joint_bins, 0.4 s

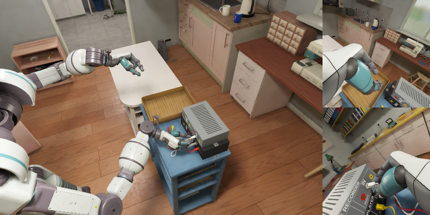R joints 40 8 -52 84 -44 -89 160, 789 -29 126, 93 4 -36, 3 -100 -3, 0, tips 20 50 152, 24 76 154, 9 55 86. L joints 41 59 -19 135 33 -86 112, 629 290 440, 56 -47 -68, -64 -77 0, 9, tips 21 -38 153, 23 -79 155, 9 -55 93. Torso joints 555. Base. Camera 455 -670 1113, 20 68 -71, 93 -35 -7

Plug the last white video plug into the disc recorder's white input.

130 125 131 124 131 125 124 0 128 128 128 128 128 128 128 128 128 129 128 127 128 128 128 128 20 128 128 128 128 128 128 128 128 128 128 128 128 128
